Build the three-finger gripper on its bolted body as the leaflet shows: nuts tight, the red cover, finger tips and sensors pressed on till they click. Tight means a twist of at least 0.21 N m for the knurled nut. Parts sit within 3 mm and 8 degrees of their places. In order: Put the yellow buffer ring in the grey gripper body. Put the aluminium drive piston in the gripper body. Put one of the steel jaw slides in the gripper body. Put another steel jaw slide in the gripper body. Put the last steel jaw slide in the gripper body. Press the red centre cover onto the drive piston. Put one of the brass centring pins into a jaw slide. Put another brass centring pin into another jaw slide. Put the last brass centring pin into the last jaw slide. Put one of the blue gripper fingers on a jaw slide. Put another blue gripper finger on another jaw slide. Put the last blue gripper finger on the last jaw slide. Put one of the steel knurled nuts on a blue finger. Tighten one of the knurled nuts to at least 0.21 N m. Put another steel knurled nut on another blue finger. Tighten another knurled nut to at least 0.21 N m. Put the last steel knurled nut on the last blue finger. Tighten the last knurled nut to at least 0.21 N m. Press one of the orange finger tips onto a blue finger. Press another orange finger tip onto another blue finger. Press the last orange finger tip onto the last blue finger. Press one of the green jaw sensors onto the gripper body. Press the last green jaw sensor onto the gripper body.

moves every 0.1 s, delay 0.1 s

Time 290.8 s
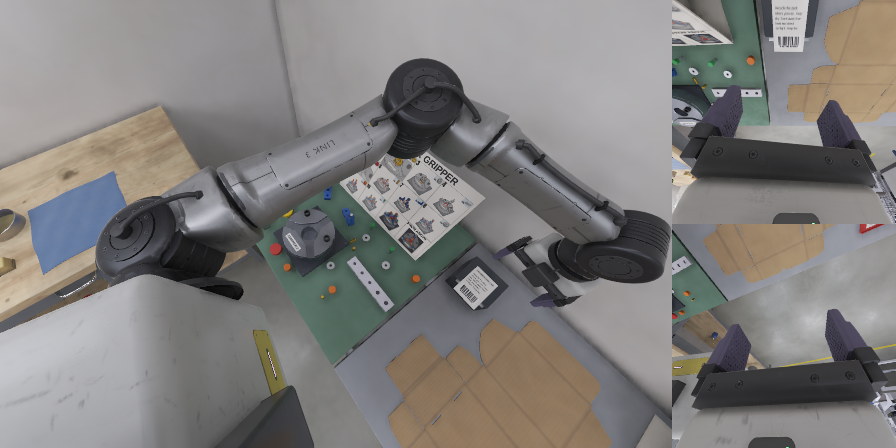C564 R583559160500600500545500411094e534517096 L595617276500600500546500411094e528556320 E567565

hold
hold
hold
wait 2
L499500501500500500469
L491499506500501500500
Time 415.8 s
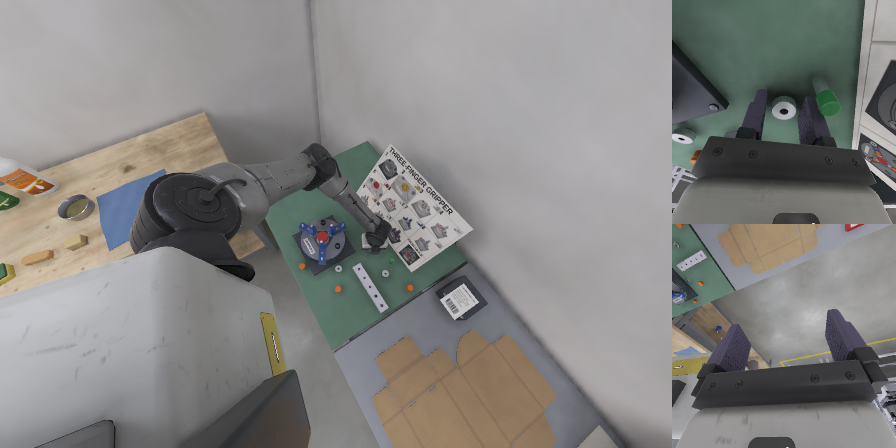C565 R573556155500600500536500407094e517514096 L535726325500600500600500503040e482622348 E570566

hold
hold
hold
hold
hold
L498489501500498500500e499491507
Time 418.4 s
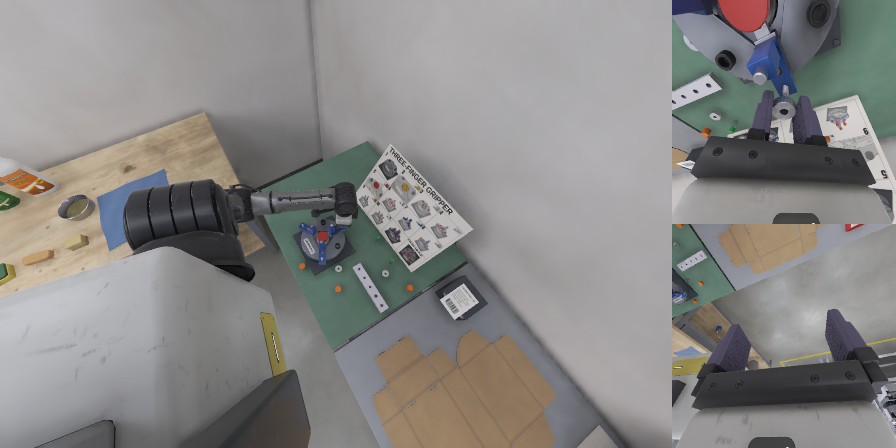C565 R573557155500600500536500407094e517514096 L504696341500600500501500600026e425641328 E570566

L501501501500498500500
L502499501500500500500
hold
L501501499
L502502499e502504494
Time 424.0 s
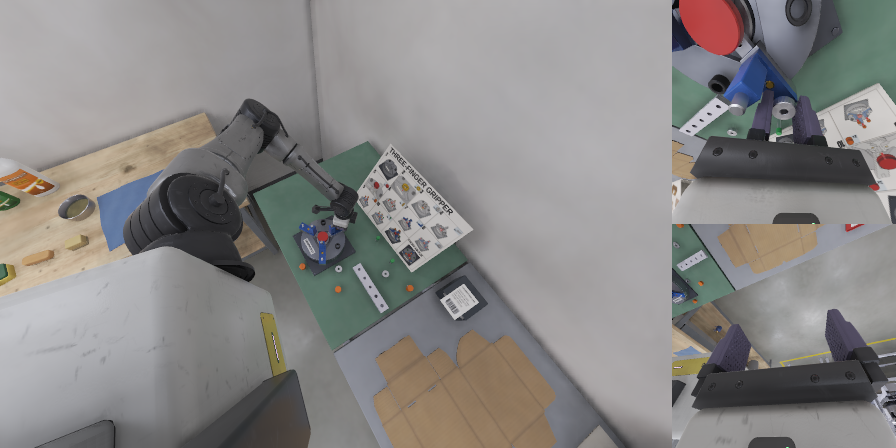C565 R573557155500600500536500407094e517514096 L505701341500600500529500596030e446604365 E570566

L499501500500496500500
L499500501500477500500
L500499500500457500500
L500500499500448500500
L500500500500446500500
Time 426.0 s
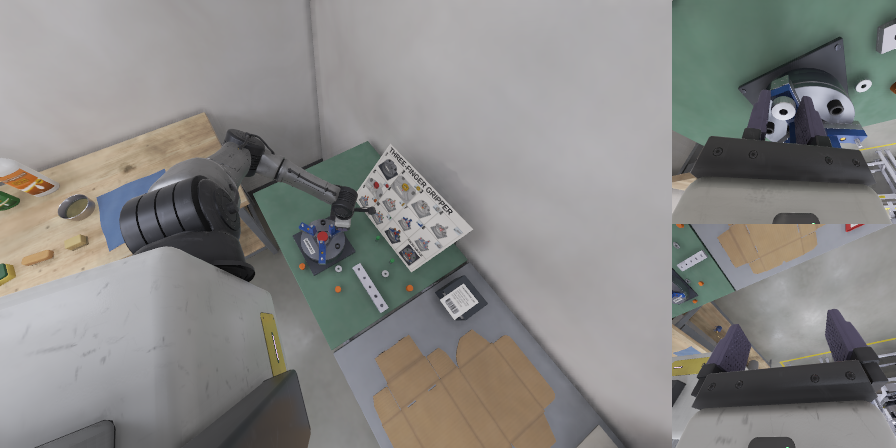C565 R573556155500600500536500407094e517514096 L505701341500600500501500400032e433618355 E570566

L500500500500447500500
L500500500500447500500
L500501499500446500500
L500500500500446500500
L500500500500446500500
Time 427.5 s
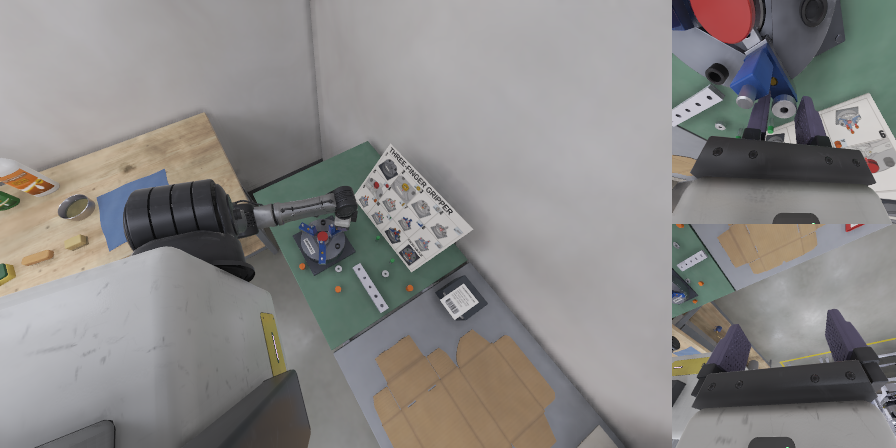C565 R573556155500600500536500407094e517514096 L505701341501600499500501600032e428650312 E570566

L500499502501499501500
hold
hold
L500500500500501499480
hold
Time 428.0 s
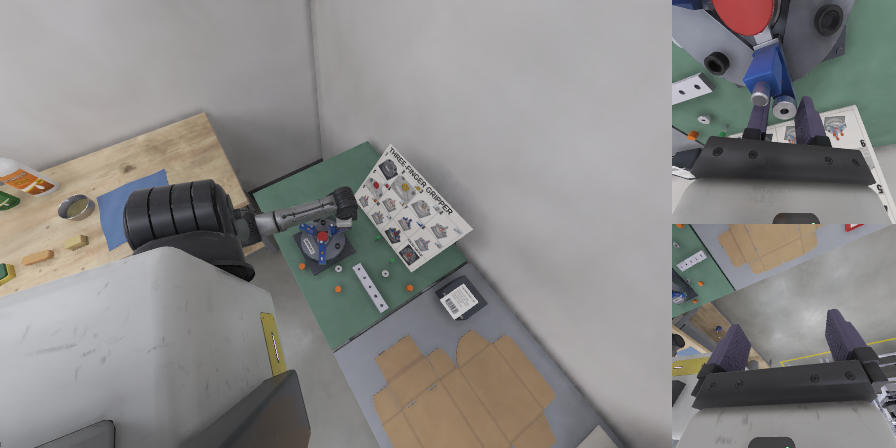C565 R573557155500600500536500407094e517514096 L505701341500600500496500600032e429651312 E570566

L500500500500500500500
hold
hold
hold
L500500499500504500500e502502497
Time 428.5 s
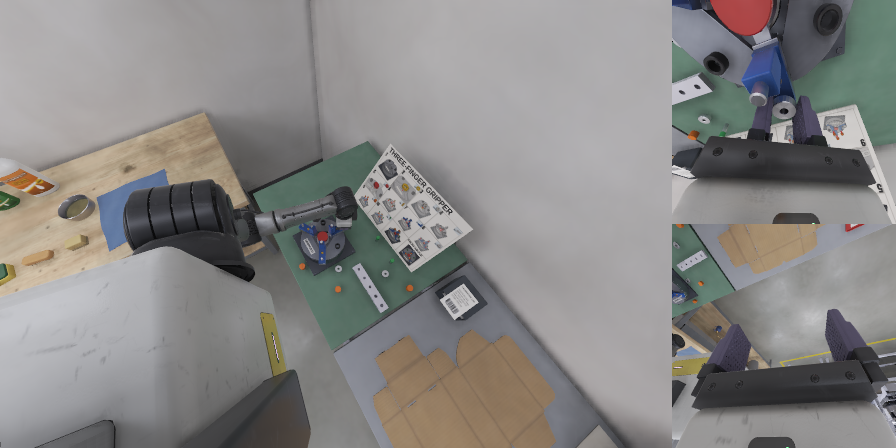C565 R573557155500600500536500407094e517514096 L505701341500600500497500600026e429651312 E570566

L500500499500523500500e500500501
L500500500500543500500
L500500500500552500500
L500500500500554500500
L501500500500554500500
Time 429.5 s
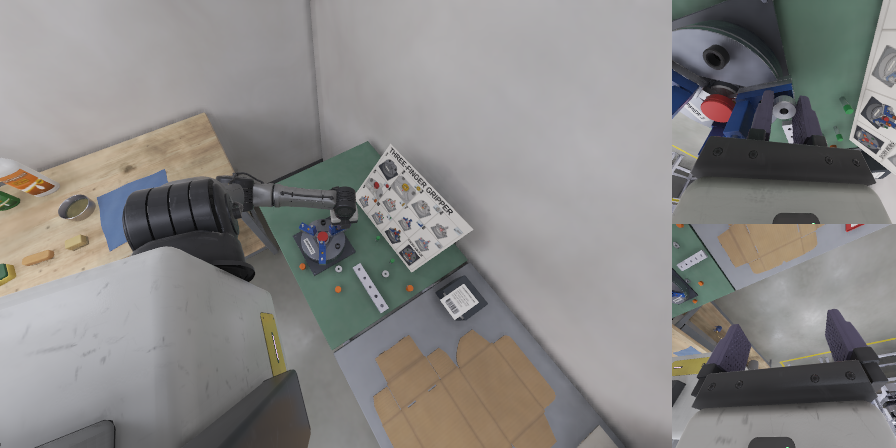C565 R573557155500600500536500407094e517514096 L505701341500600500600500492026e426633340 E570566

L501500500501554500500
L501500500500554500500
L501500500500553500500
L501500500500553499500
L501500499500554499500
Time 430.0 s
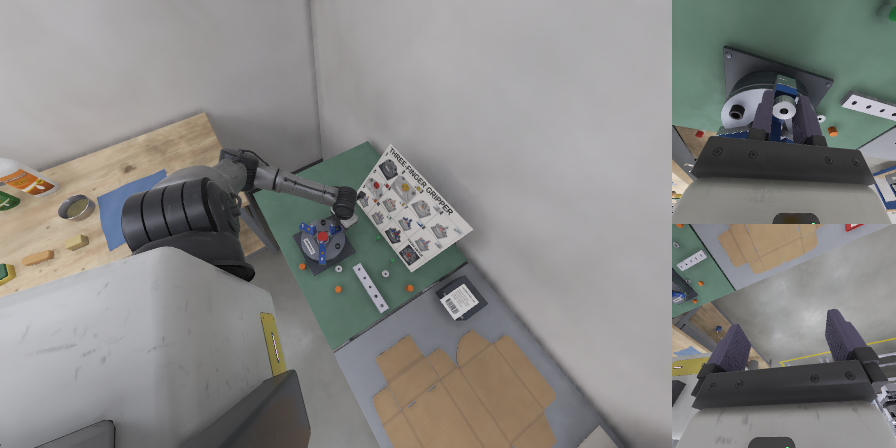C565 R573557155500600500536500407094e517514096 L505701341500600500554500416026e430625349 E570566

L501500499501554500500
L501500499501554500500
L501500499500554500500
L501500499500554499500
L501500499500554499500
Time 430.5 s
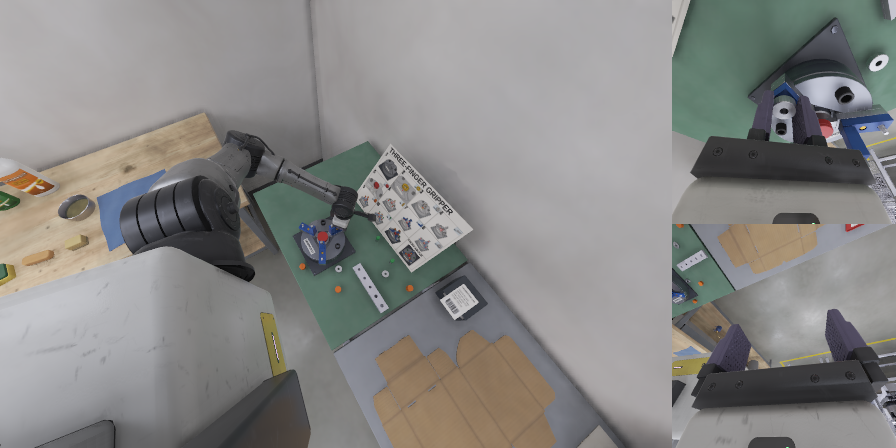C565 R573557155500600500536500407094e517514096 L505701341500600500455500411026e434618356 E570566

L501500499500554500500
L501500499500554500500
L500500499500554499500
L500500499500554499500
L501500499500554500500
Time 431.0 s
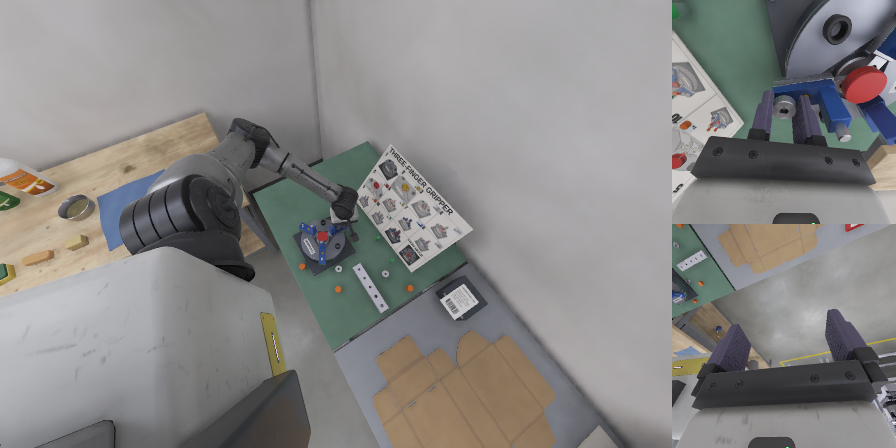C565 R573557155500600500536500407094e517514096 L505701341500600500400500503026e439612361 E570566

L501501499500554500500
L500500499500554499500
L500500499500554499500
L500500499500554500500
L500500499500554500500e509491505
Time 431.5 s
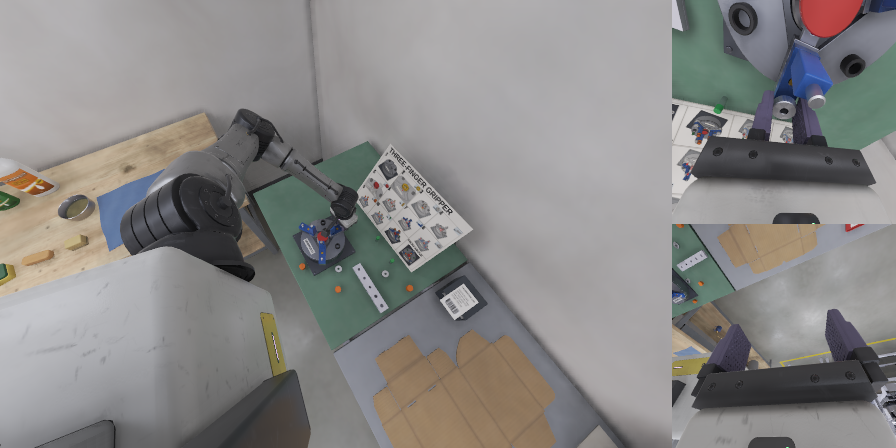C565 R573557155500600500536500407094e517514096 L505701341500600500443500582026e442609363 E570566

L500500499500554500500
L500500499500550500500
L500500499500531500500
hold
hold
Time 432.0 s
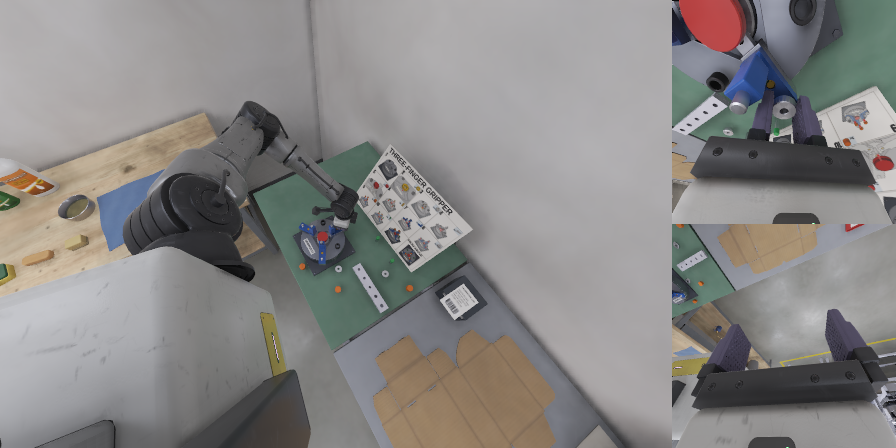C565 R573557155500600500536500407094e517514096 L505702341500600501528499596026e445605365 E570566

hold
L500500500499500500510
L500500500499500500506
hold
hold
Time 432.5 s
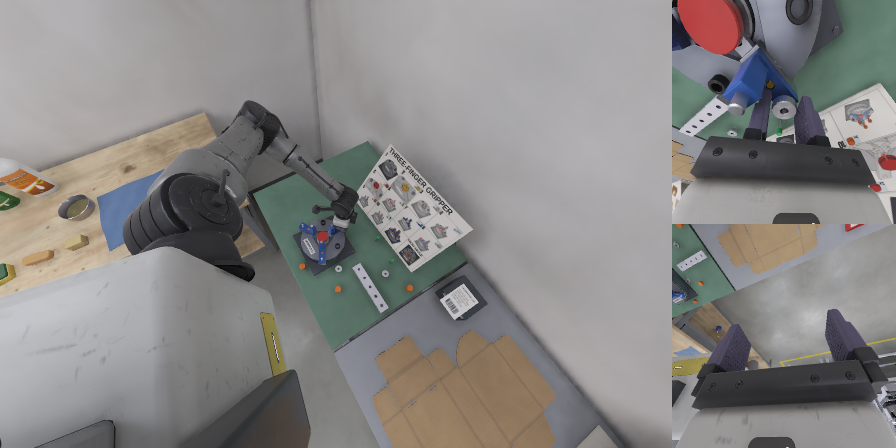C565 R573557155500600500536500407094e517514096 L505702341500600500529500596036e445605365 E570566

L500500500500487500500
L500500500500465500500
L500500500500451500500
L500500500500446500500
L500500500500445500500
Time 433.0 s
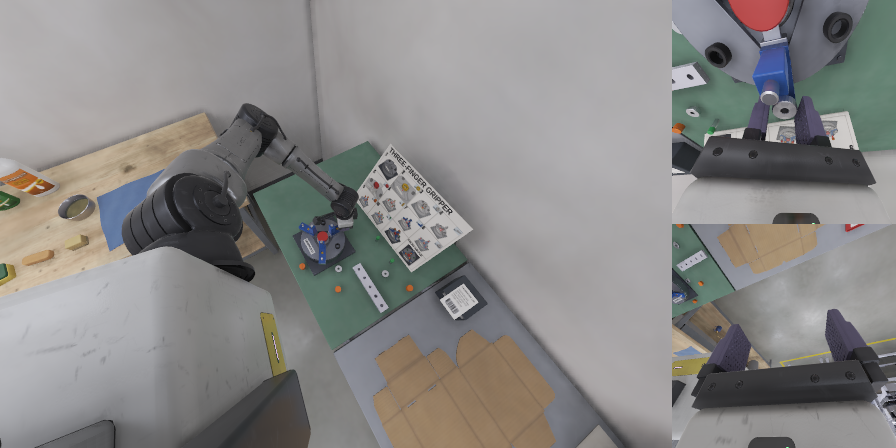C565 R573557155500600500536500407094e517514096 L505702341500600500464500593032e443607364 E570566

L500500500500446500500
L500500500500446500500
L500500500500445500500
L500501500500445500500
L500501500500446500500
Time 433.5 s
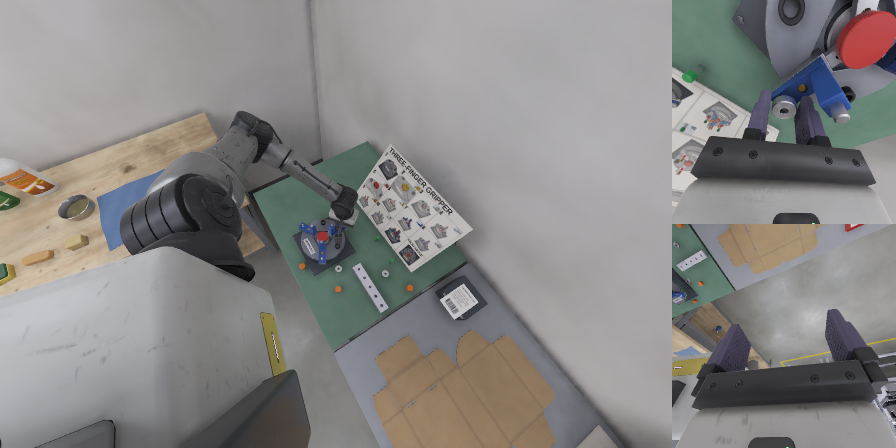C565 R573557155500600500536500407094e517514096 L505702341500600500403500526032e440610362 E570566

L500500500500446500500
L500500500500446500500
L500500500500446500500
L500500500500446500500
L500500500500446500500
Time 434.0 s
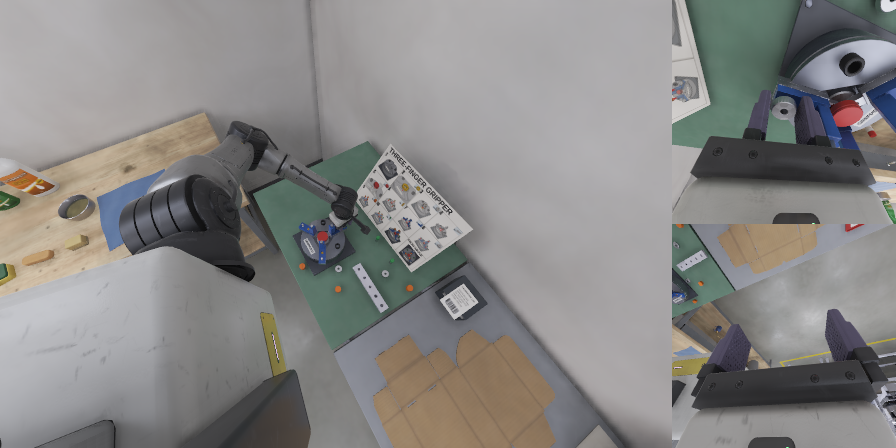C565 R573557155500600500536500407094e517514096 L505702341501600500428500430032e436614359 E570566

L500500500500445500500
L500500499500445500500
L500500499500446500500
L500500500500446500500
L500500500500446500500
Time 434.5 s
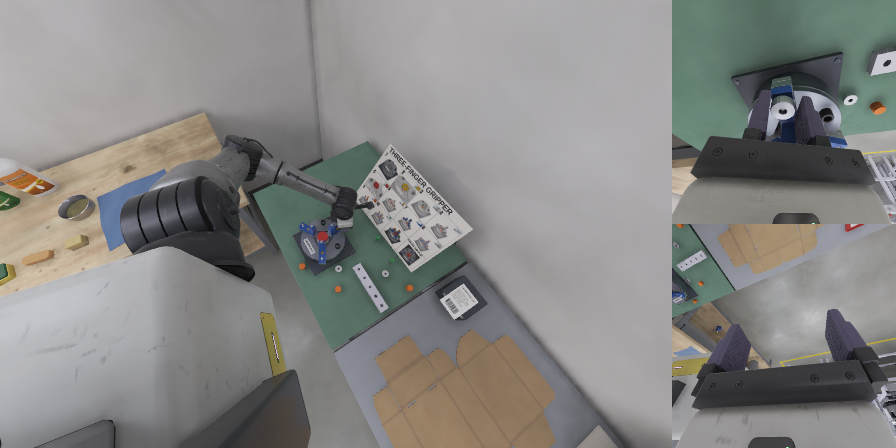C565 R573557155500600500536500407094e517514096 L505702341500600500524500403032e432620354 E570566

L500500500500446500500
L500500500500446500500
L500501500500445500500
L500501500500445499500
L500500500500446499500e493517480
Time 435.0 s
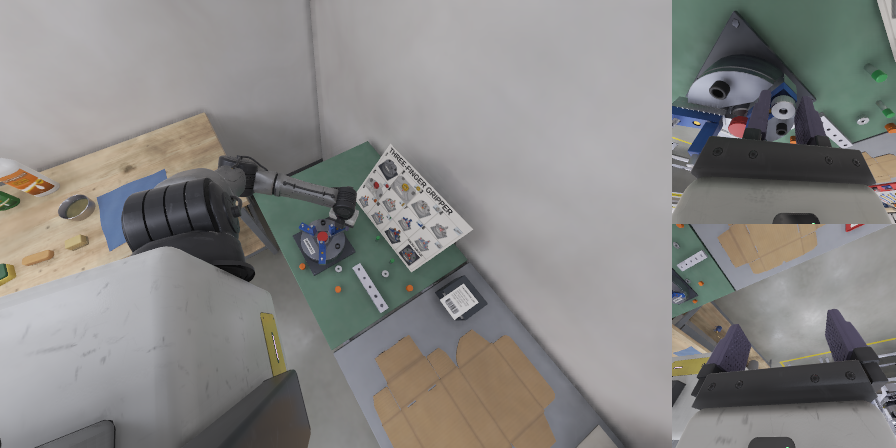C565 R573557155500600500536500407094e517514096 L505702341500600500596500472032e428629345 E570566

L500500500500446500500
L501500500500446500500
L500500499500446500500
L500500500500446500500
L500500500500446500500e502521468
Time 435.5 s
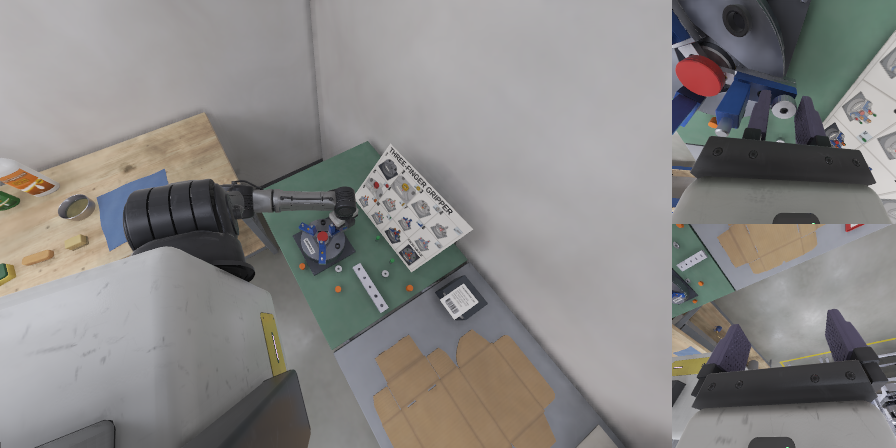C565 R573557155500600500536500407094e517514096 L505701341500600500565500576032e425642327 E570566

L500501499500446500500
L501500500500446500500
L501500500500458500500e513520458
L500500500501480500500
hold
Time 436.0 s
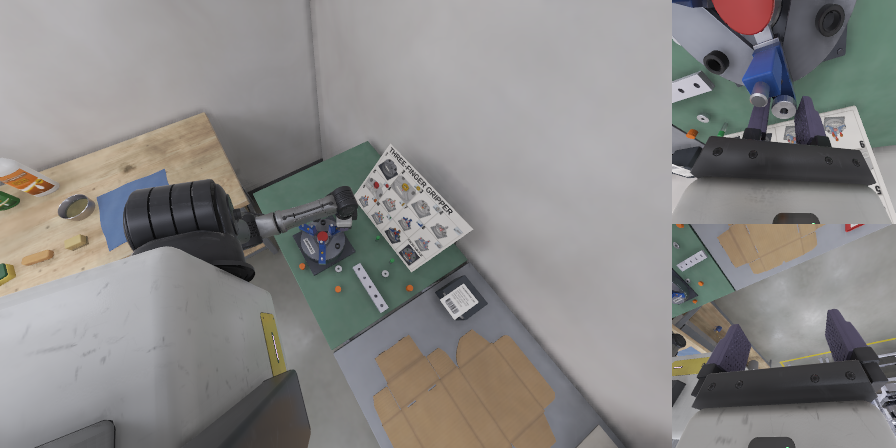C565 R573556155500600500536500407094e517514096 L505701341501600499492501600032e429651310 E570566

hold
hold
hold
L501500500500500500480
hold
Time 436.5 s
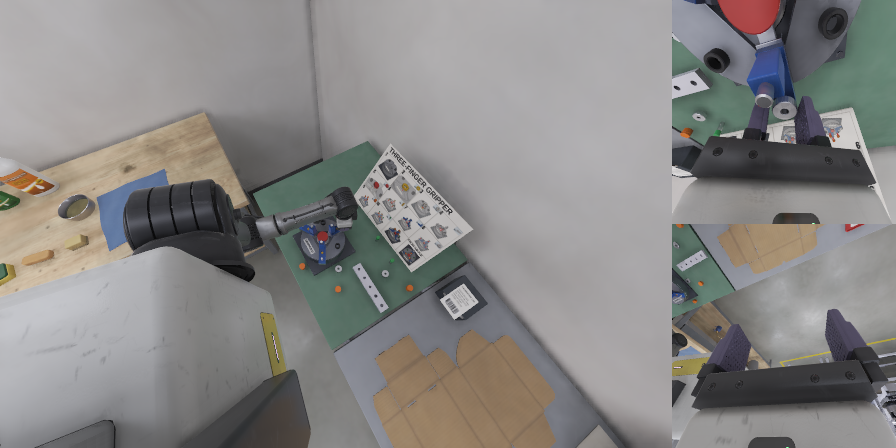C565 R573557155500600500536500407094e517514096 L505701341500600500491500600032e430652309 E570566

hold
hold
hold
hold
L500500499500504500500e501501498
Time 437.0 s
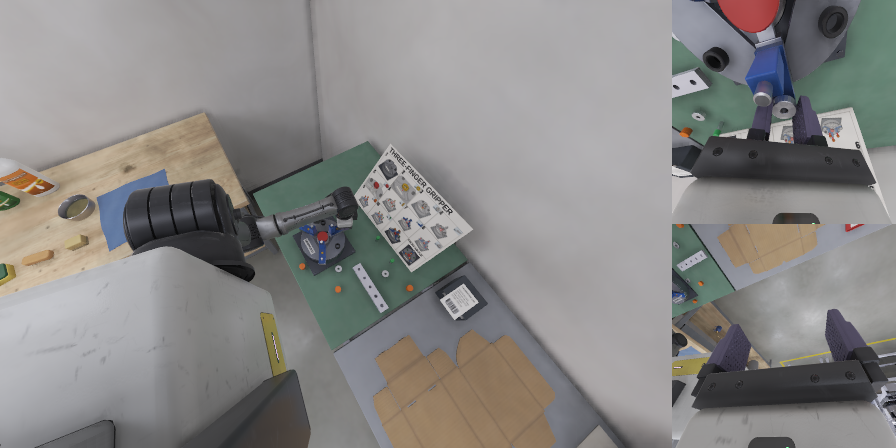C565 R573557155500600500536500407094e517514096 L505701341501600500491500600026e430652309 E570566

L500500499500523500500e499499502
L500500500500544500500
L500500500500553500500
L500500500500554500500
L500500500500554500500
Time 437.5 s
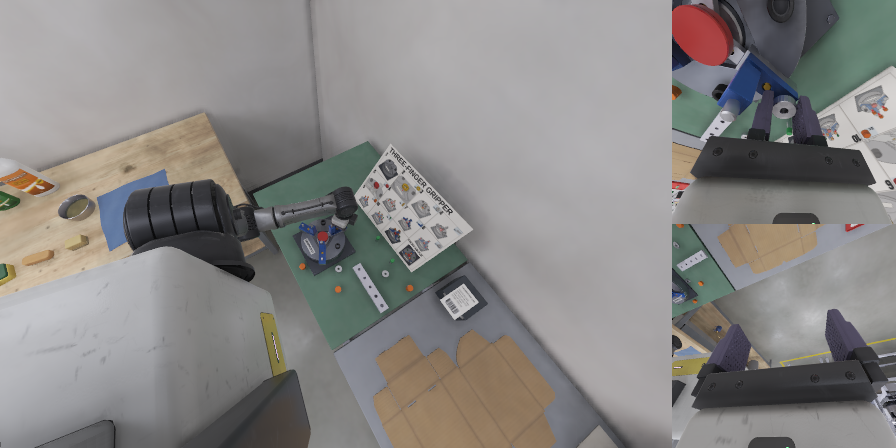C565 R573557155500600500536500407094e517514096 L505701341501600500554500584026e428649316 E570566

L500500500501554500500
L500500500501554500500e499477536
L500500500500554500500
L500500500500554500500
L501500500500554500500
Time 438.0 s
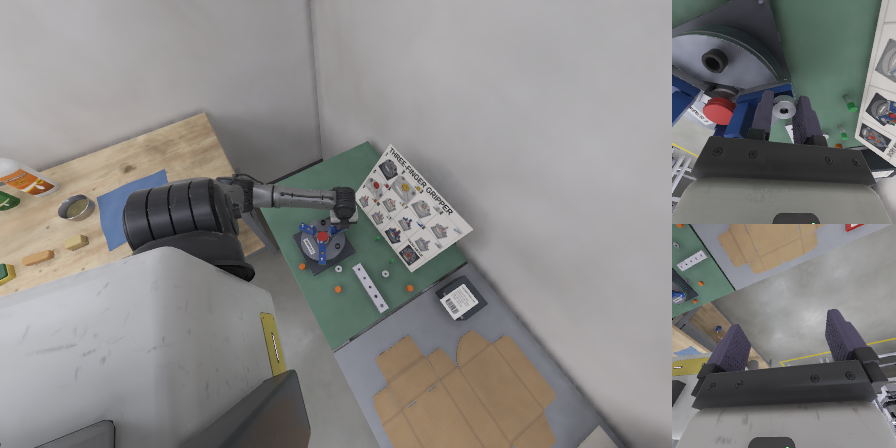C565 R573557155500600500536500407094e517514096 L505702341500600500600500497026e426637335 E570566

L501500500500553500500
L501500500500554500500
L501500500501554500500
L501500500501554499500
L501500500500554500500
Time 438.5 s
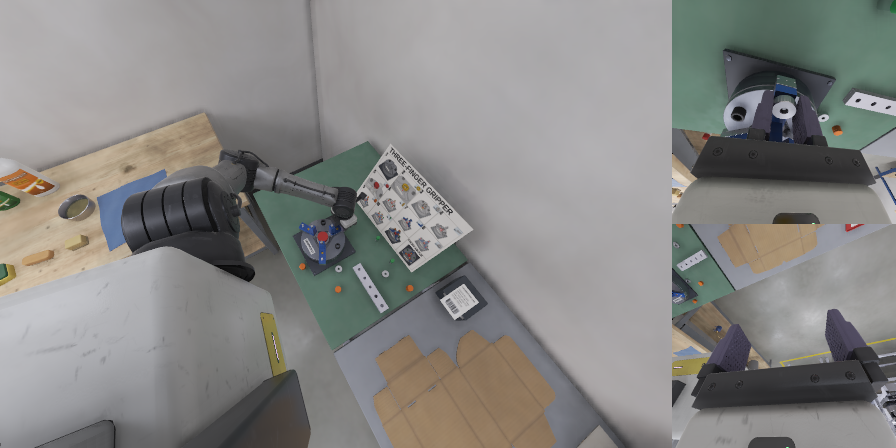C565 R573557155500600500536500407094e517514096 L505702341500600500539500408026e430625349 E570566

L501500500500554500500
L501500499500554500500
L501500499501554500500
L501500499500554500500
L501500499500554500500
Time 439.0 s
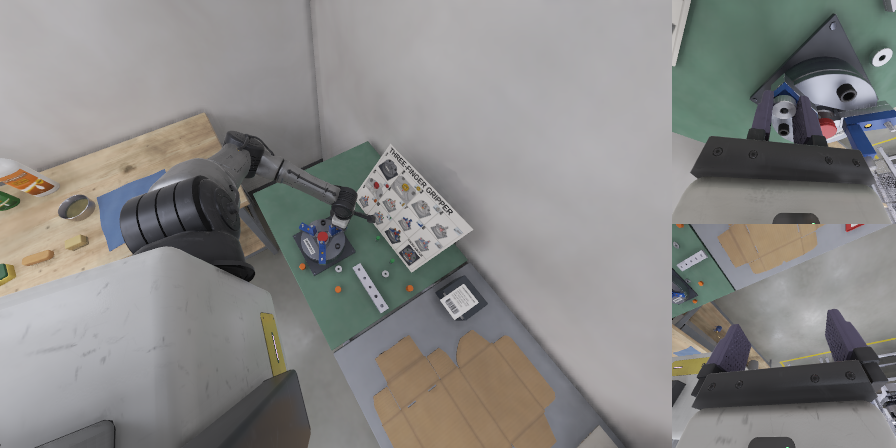C565 R573557155500600500536500407094e517514096 L505702341500600500441500419026e434617356 E570566

L501500499500554499500
L501500499500554499500
L501500499500554500500
L501500499500554500500
L500500499500554499500
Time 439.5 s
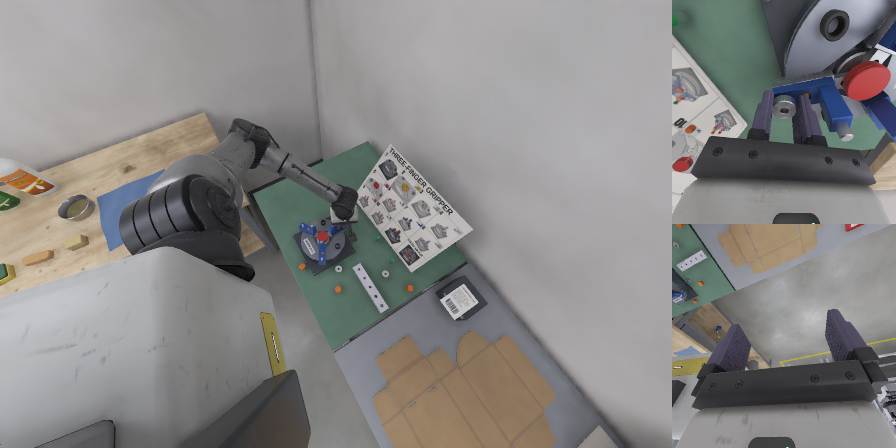C565 R573557155500600500536500407094e517514096 L505702341499600500400499498026e438613360 E570566

L500500499500554499500
L500500499500554500500
L500500499500554500500
L500500499500554500500
L500500499500554500500
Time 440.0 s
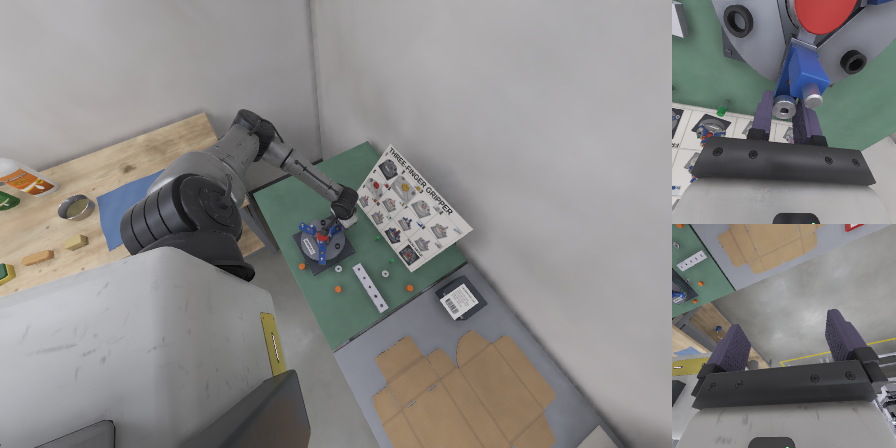C565 R573557155500600500536500407094e517514096 L505702341500600500447500585026e441609362 E570566

L500500499500554500500e508491505
L500500499500550500500
L500500499500531500500
hold
hold
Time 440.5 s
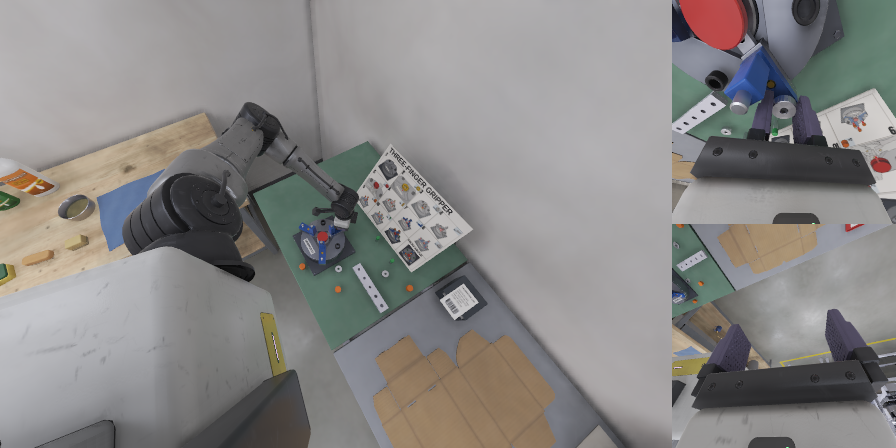C565 R573557155500600500536500407094e517514096 L505702341500600501523500597026e445606364 E570566

hold
L500500500500500499510
L500500500500500499506
L500500500500500500500
hold
hold
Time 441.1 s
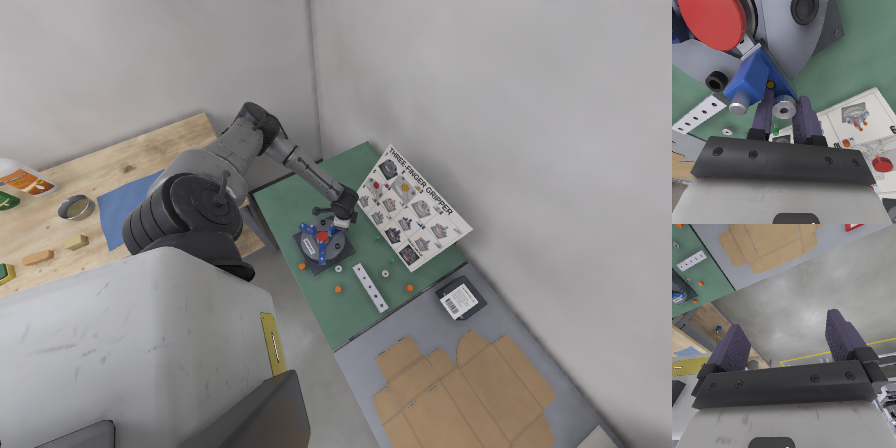C565 R573557155500600500536500407094e517514096 L505702341500600500524500597032e445606364 E570566

hold
L500500500500488500500
L500500500500467500500
L500500500500453500500
L500500500500449500500
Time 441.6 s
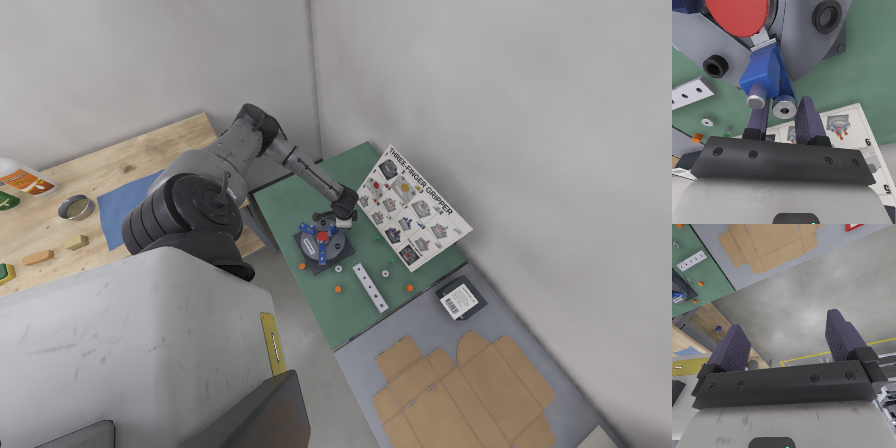C565 R573557155500600500536500407094e517514096 L505702341500600500481500598032e443607364 E570566

L500500500500448500500
L500500500500448499500
L500500500500448500500
L500500500500448500500
L500500500500448500500
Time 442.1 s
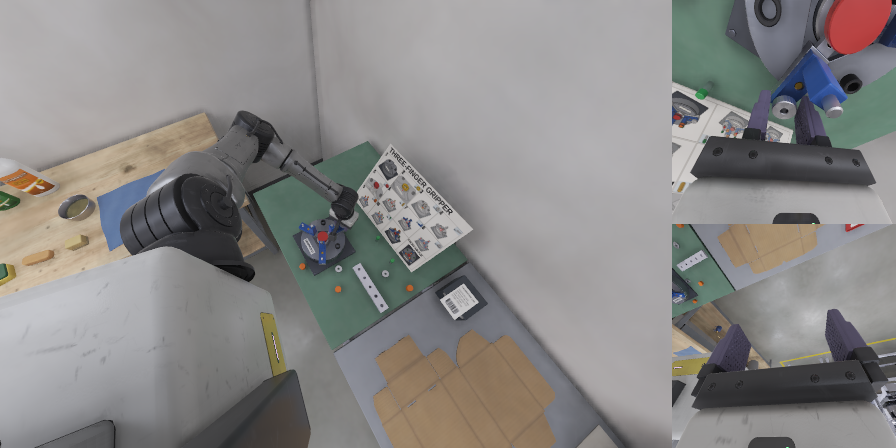C565 R573557155500600500536500407094e517514096 L505702341500600500407500538032e440611361 E570566

L500500500500449500500
L500500500500448500500
L500501500500448500500
L500501499500448500500
L500500499500448500500
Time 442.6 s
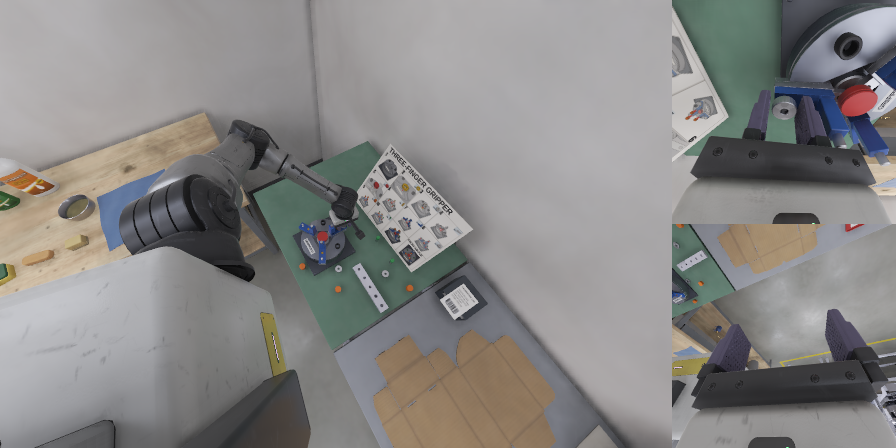C565 R573557155500600500536500407094e517514096 L505702341500600500418500443032e437615358 E570566

L500500500500448500500
L500500501500448500500
L500500500500448500500
L500500500500449500500
L500500499500449500500
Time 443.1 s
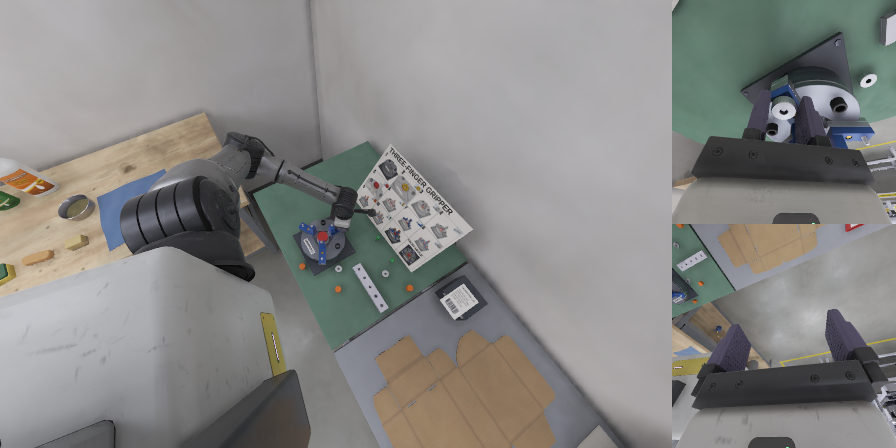C565 R573557155500600500536500407094e517514096 L505702341500600500503500400032e433621354 E570566

L500500500500448500500
L500500500500448500500
L500500500500448500500
L500500500500448500500
L500501500500449500500
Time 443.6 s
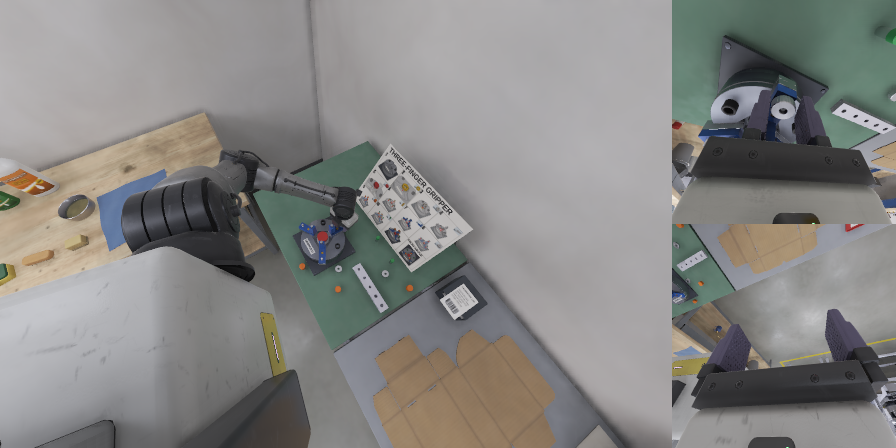C565 R573557155500600500536500407094e517514096 L505702341500600500585500448032e428628346 E570566

L500501500500449500500e494516482
L500500499500448500500
L500499500501448500500
L500500500500448500500
L500501500500448500500
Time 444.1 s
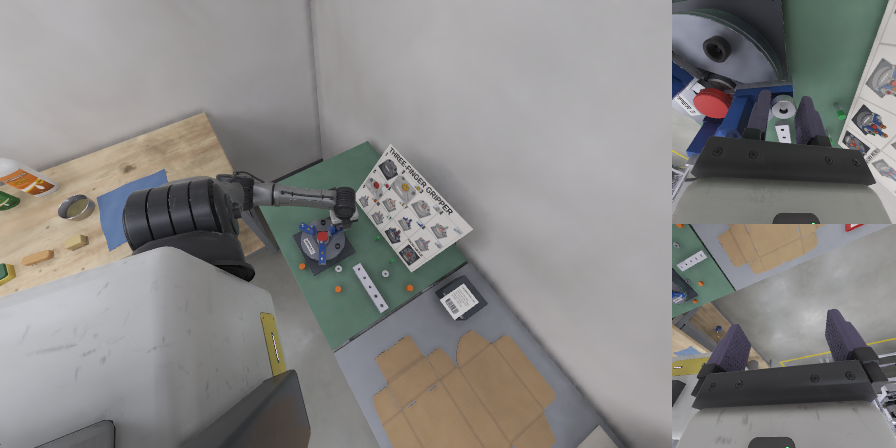C565 R573557155500600500536500407094e517514096 L505702341500600500594500534032e426636336 E570566

L500500500500449500500
L500500499500449500500e502519469
L500500500500448500500
L501500500501460500500
L500501499501481500500
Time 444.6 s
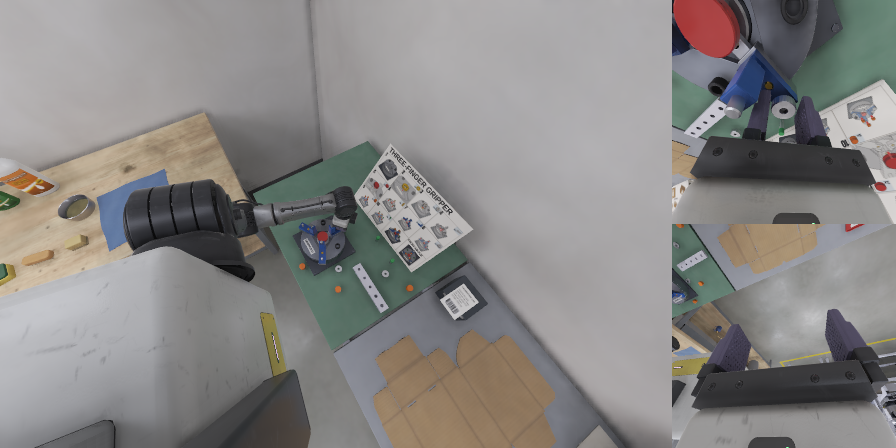C565 R573556155500600500536500407094e517514096 L505702341501600500520500598032e427649316 E570566

hold
hold
hold
L501500500500501500480
hold
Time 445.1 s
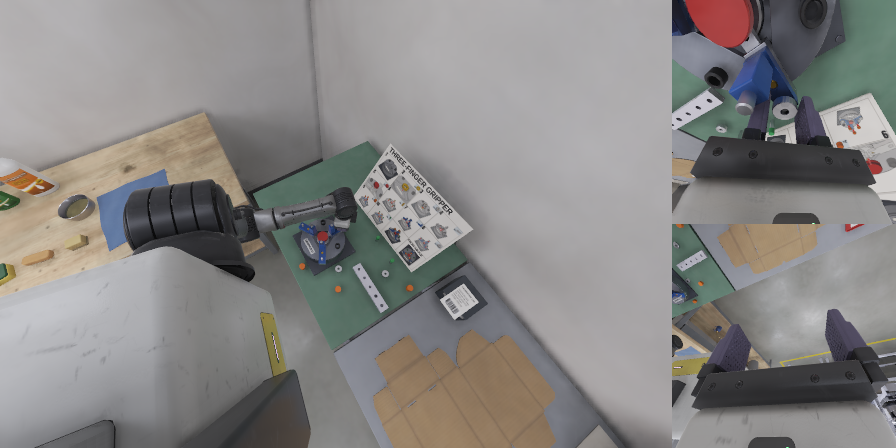C565 R573556155500600500536500407094e517514096 L505702341501600501516499599032e427649315 E570566

hold
hold
hold
hold
hold
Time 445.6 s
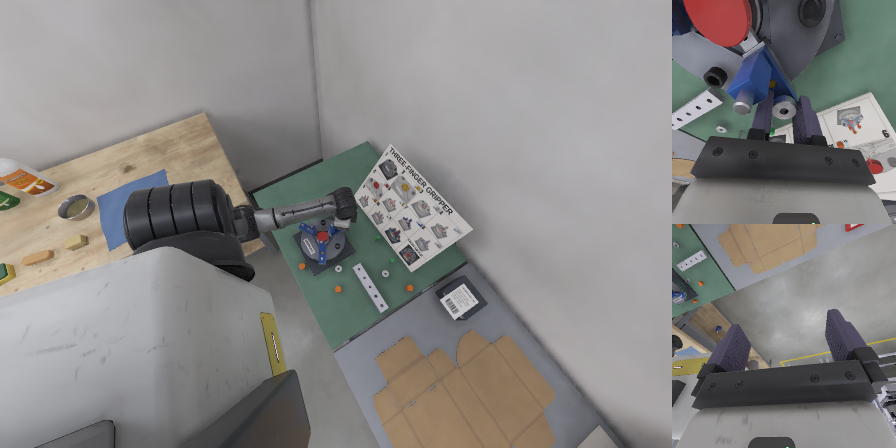C565 R573557155500600500536500407094e517514096 L505702341501600500517499599026e428649315 E570566

hold
L500500500500512500500
L500500500500534500500e495486526
L500500500500549500500
L500500500500553501500
L500500500501554500500
